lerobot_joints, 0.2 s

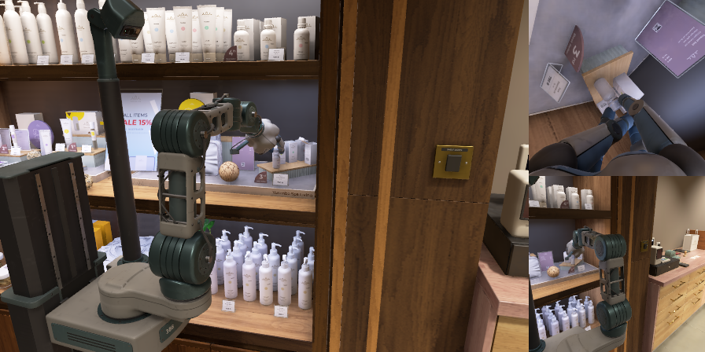R joints 3 -92 -1 98 6 27 1, 269 528 134, 11 82 -56, 7 55 83, 0, tips 0 25 146, 17 0 165, 0 36 169, -17 0 165. Torso joints 539. Camera 635 -639 421, -31 90 -30, 95 32 -2
{"j1.pos": 2.7, "j2.pos": -91.5, "j3.pos": -0.8, "j4.pos": 97.8, "j5.pos": 6.1, "j6.pos": 26.8, "j7.pos": 0.8, "grip.pos": 0, "thumb_x.pos": 0.0, "thumb_y.pos": 24.7, "thumb_z.pos": 145.6, "index_x.pos": 17.1, "index_y.pos": 0.0, "index_z.pos": 165.4, "middle_x.pos": 0.0, "middle_y.pos": 36.4, "middle_z.pos": 169.1, "ring_x.pos": -17.2, "ring_y.pos": 0.0, "ring_z.pos": 165.4, "t1.pos": 539.2}

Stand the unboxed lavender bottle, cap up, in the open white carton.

{"j1.pos": 2.1, "j2.pos": -90.7, "j3.pos": -0.8, "j4.pos": 96.2, "j5.pos": 7.8, "j6.pos": 27.1, "j7.pos": 0.5, "grip.pos": 0, "thumb_x.pos": 0.0, "thumb_y.pos": 30.7, "thumb_z.pos": 140.3, "index_x.pos": 11.3, "index_y.pos": 0.0, "index_z.pos": 163.5, "middle_x.pos": 0.0, "middle_y.pos": 25.4, "middle_z.pos": 167.4, "ring_x.pos": -11.3, "ring_y.pos": 0.0, "ring_z.pos": 163.5, "t1.pos": 539.2}
